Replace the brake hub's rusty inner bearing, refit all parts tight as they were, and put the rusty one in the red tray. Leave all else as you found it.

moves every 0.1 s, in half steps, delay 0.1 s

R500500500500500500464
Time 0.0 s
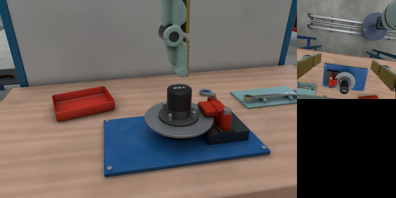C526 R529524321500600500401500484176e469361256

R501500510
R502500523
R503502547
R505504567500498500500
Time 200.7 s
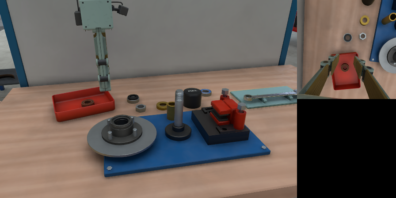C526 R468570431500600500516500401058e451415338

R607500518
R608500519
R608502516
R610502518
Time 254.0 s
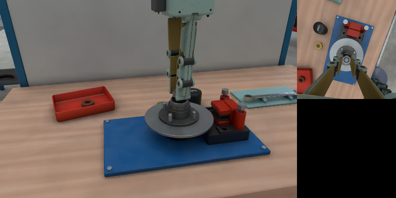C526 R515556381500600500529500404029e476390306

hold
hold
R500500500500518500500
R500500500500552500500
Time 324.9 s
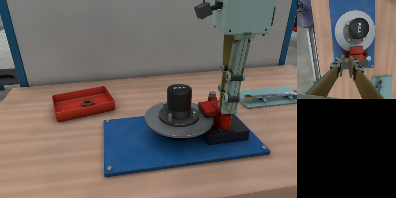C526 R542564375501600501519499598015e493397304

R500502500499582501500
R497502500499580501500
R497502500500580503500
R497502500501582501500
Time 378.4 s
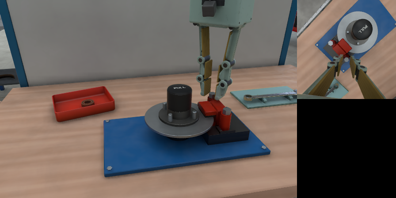C526 R539564396500600500416500555028e491406316

R500500500500418500500
R500500500500418500500
R500500500500418500500
R500500500500418500500
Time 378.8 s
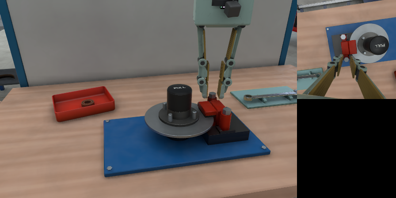C526 R538564396500600500400500496028e491406316

R500500500500418500500
R500500500500418500500
R500500500500418500500
R500500500500418500500
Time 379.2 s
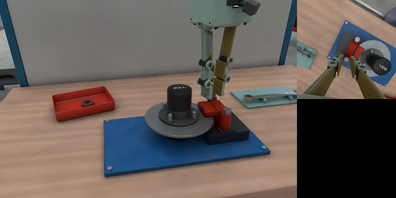C526 R538564396500600500421500439028e491407316

R500500500500418500500
R500500500500418500500
R500500500500418500500
R500500500500418500500
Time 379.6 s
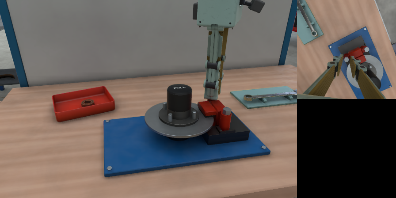C526 R538564396500600500472500404028e491407316

R500500500500418500500
R500500500500424500500
R500500500500452500500
hold
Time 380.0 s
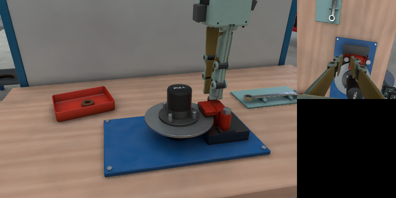C526 R539564396500600500523500403028e491407316

hold
hold
R500500500500500500472
hold
hold
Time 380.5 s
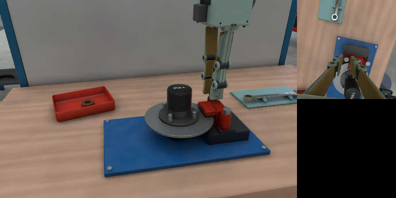C526 R539564396500600500523500403027e491407316

hold
hold
hold
hold
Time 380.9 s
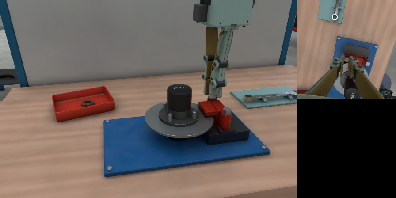C526 R539564396500600500523500403015e491407316

hold
R500500500500506500500
R500500500501534499500
R500500500501566499500
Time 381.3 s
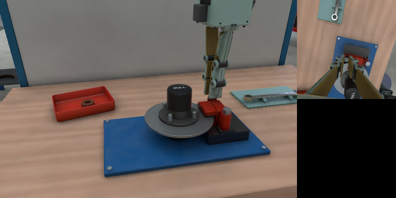C526 R539564396500600500519500402015e491407316

R500500500500580500500
R500500500501582499500
R500500500501582499500
R500500500500582500500
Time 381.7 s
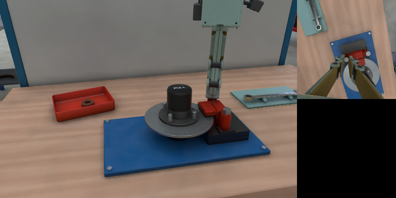C526 R539564396500600500461500408015e491407316

R500500500500582500500
R500500500500582500500
R500500500499582499500
R500500500499582499500
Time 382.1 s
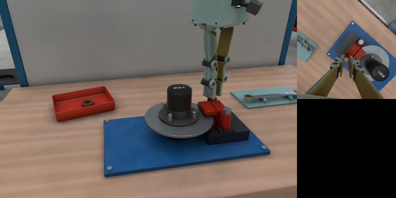C526 R539564396500600500415500448015e491407316

R500500500499582499500
R500500500499582499500
R500500500499582499500
R500500500499582499500
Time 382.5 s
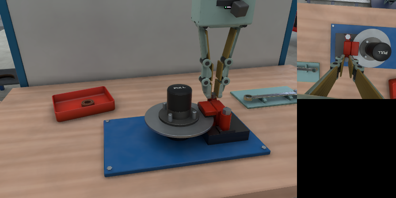C526 R539564396500600500400500507015e491407316

R500500500499582499500
R500500500499582499500
R500500500499582499500
R500500500499582499500
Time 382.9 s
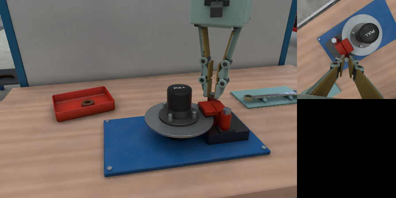C526 R539564396500600500423500564015e491406316

R500500500499582501500
R500500500499582501500
R500500500497582500500
R500500500499582501500
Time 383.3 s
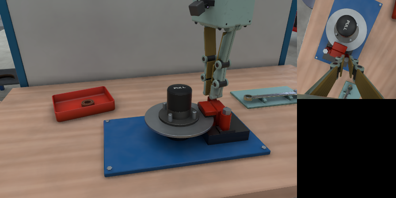C526 R539564396500600500474500597015e490406316

R500500500499582501500
R500500500499584501500
R500500500499584501500
R500500500499582501500
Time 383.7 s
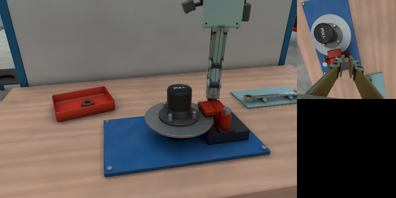C526 R539564396500600500536500593015e490407316

R500500500499582501500
R500500500499582501500
R500500500500582500500
R500500500500582500500
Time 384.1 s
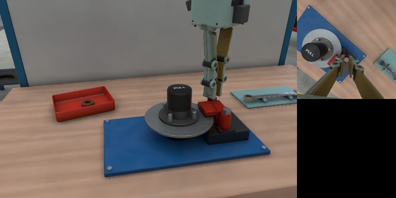C526 R539564396500600500583500555015e490407316

R500500500499582501500
R500500500500582500500
R500500500500582500500
R500500500501572501500
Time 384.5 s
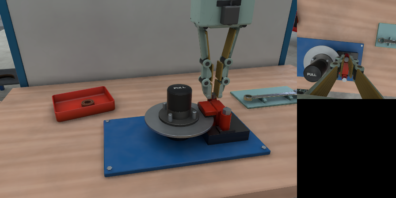C526 R539564396500600500600500497015e491407316

R500500500500540500500
R500500500500512500500
hold
hold
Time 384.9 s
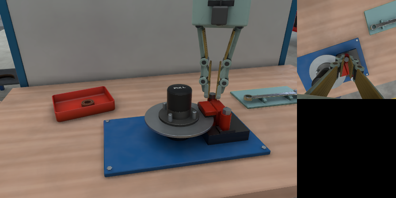C526 R539564396500600500596500471015e490407316

R500500500501500501513
hold
hold
hold
R500500500500500500500
